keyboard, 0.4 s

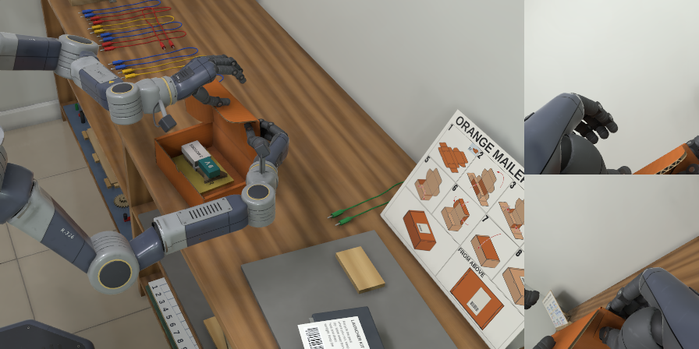R 20 920 1228, -53 0 85, 85 -1 53, 2, tips 13 36 124, 19 52 124, 2 54 123, -12 56 121, -27 57 109. L -29 846 1253, 71 58 40, -50 81 -30, 43, tips 15 -18 125, 21 -76 125, 4 -76 125, -12 -77 121, -28 -79 109. Base. Camera 1925, 3 65 76, 100 -4 0

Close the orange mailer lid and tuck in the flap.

R> x2 little -1 1 1 L> d5 f10 w3 k8 j14 z6 thumb -1 1 0
